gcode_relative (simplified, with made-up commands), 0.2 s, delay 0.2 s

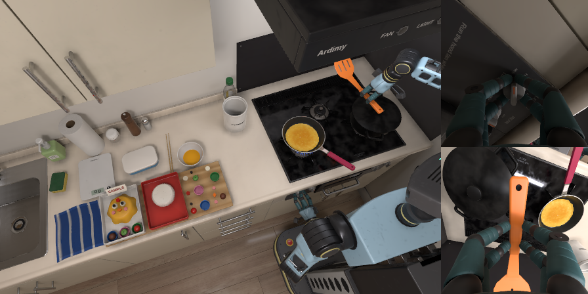R 528 -228 1150, 15 5 -99, -29 96 0, 15, tips 19 -13 130, 19 18 131, -19 15 131, -19 -14 131. L 316 86 734, 100 1 -1, 0 65 76, 3, tips 19 8 129, 19 -11 129, -19 -17 130, -19 16 131. Base. Camera 45 521 2061, 44 -9 -89, -29 -95 -5

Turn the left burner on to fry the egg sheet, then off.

T1 G91 G1 X0.0 Y0.0 Z0.0 A0.0 B0.0 C0.0 S0.3
T2 G91 G1 X0.0 Y0.0 Z0.0 A0.0 B0.0 C0.0 S0.0
